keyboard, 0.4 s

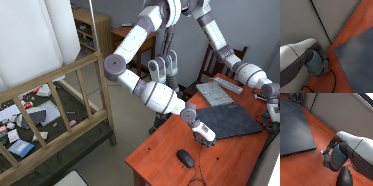R 357 882 588, 2 100 0, 82 -2 -57, 2, tips 24 42 133, 28 72 136, 9 55 79. L 812 912 727, -2 100 -5, -20 5 98, 0, tips 25 -47 133, 28 -70 135, 8 -55 79. Base. Camera 1323, 0 64 77, 100 1 0

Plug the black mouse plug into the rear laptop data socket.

R> a9 r1 w31 e16 x2
